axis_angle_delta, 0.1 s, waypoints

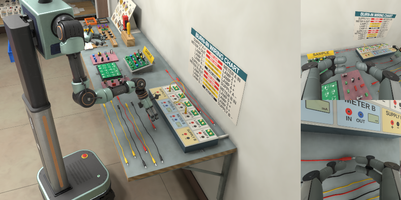R 414 -419 59, 18 -40 -90, -22 -91 36, 18, tips 0 -18 130, 12 17 130, -12 17 131. L 422 147 323, 77 -54 -33, -57 -82 0, 18, tips 0 18 130, 12 -17 130, -12 -17 130. Base. Camera -382 -1540 1197, 46 67 -59, 82 -57 0

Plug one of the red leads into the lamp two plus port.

right position: -0.1 0.3 -1.0; rotation: -0.16 0.69 0.70 37.6; gripper: 1.8; thumb: 0.0 -0.1 -0.1; index: 0.0 0.0 0.0; middle: 0.0 0.0 -0.1
left position: 0.1 0.0 0.0; gripper: 1.9; thumb: 0.0 0.1 -0.1; index: 0.0 0.0 0.0; middle: 0.0 0.0 0.0
base: 0.0 0.0 0.0
